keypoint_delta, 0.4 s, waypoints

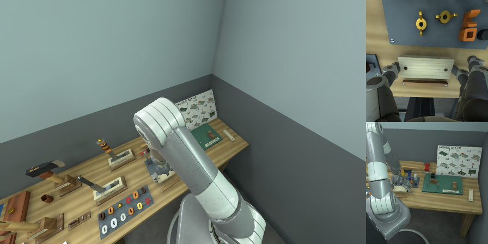R -122 877 320, 1 100 0, 84 -1 55, 124, tips 0 -77 176, 30 104 173, 0 70 178, -30 104 173. Base. Camera 917, 0 73 68, 100 0 0

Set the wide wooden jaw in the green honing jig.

R539446535512499509487500493t500520502i500504497m500469500r500504497 B500500500
